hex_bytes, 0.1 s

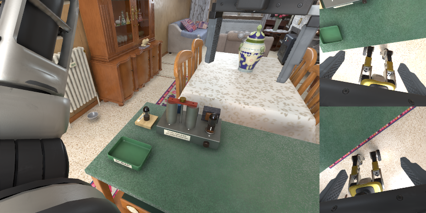R 348 44 28, 0 100 0, 70 0 -71, 110. L 140 87 251, 0 100 0, 70 0 -71, 110. Base. Head 45 35. Camera 1301, 0 57 82, 100 0 0

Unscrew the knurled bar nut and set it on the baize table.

80080080080080080000083E7F68007EC814800000800800800800800
